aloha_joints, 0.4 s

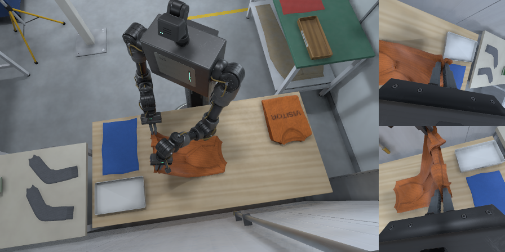R joints 6 5 -41 136 1 -99 7, 403 -32 357, 54 33 -78, 57 -82 5, 8. L joints 24 -3 -24 109 10 -106 52, 568 93 357, 44 -12 -89, 50 -79 35, 8. Torso joints 945. Base. Camera 616 380 1590, -26 -19 -95, -47 88 -5
[0.427, -0.059, -0.418, 1.894, 0.171, -1.847, 0.906, 0.08, 0.103, 0.091, -0.721, 2.375, 0.018, -1.723, 0.122, 0.07, 0.945, 0.000, 0.000, 0.000]

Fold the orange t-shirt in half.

[0.377, -0.052, -0.379, 1.913, 0.177, -1.836, 0.861, 0.07, 0.116, 0.099, -0.780, 2.327, -0.062, -1.719, 0.257, 0.07, 0.945, 0.000, 0.000, 0.000]
